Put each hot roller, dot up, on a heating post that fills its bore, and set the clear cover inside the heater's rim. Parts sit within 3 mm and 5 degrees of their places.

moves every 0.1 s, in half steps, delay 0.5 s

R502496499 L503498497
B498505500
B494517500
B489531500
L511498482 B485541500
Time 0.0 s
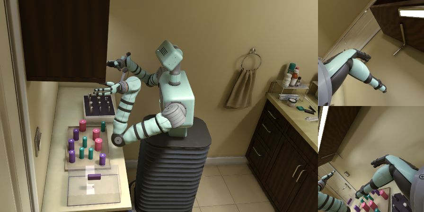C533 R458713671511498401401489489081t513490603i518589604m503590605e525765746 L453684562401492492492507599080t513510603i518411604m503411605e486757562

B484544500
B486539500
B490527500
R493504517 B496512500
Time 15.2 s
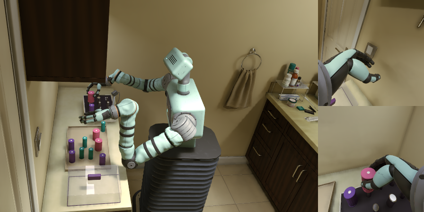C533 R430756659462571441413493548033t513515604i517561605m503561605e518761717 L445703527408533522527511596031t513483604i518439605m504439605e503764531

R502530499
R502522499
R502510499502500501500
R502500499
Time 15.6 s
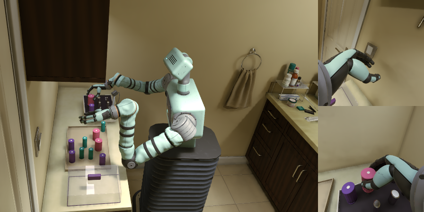C533 R430762659462571441413493548033t513515604i517561605m503561605e520764716 L445703527408533522527511596031t513483604i518439605m504439605e503764531

hold
hold
R502494499t500509499i500495499m500497499
R502492501t500503500i500498500m500499500
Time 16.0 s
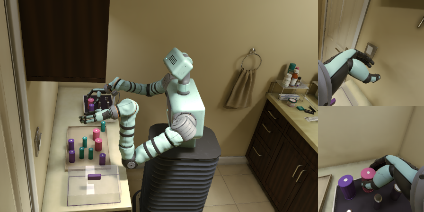C533 R430769659462572442413493548034t513515604i518561605m503561605e523768715 L445703527408533522527511596031t513483604i518439605m504439605e503764531

R502490501t500499500i500501500m500501500
R502488499t500499500
R502470499t500498500i500502500m500502500
R505450495t500498500i500503500m500503500
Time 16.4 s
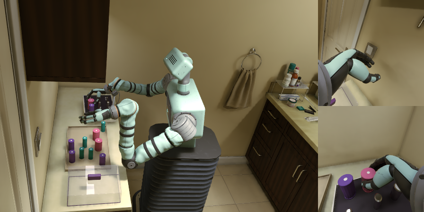C533 R430769659462572442413493548034t513515604i518561605m503561605e523768715 L445703527408533522527511596031t513483604i518439605m504439605e503764531

R521444475498498499500t500495500i500507500m500507500
R536446450498494499500t500494500i500508500m500508500
R549460433499492498500t500496500
R556478422499492496500
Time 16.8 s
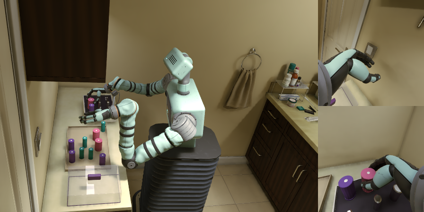C533 R430765659462572442413493548037t512512605i518562605m503562605e522766715 L445703527408533522527511596031t513483604i518439605m504439605e503764531

R557490418499492496500
R559498421499490496500
R559508421500490494500
R556518424500490494500
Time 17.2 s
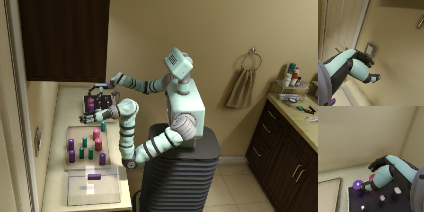C533 R437755649464571440411494545050t512507605i518570605m503570606e516763714 L445703527408533522527511596031t513483604i518439605m504439605e503764531

R546536438499492496500
R533550455499494498500
R519552476
R508544494500496500500
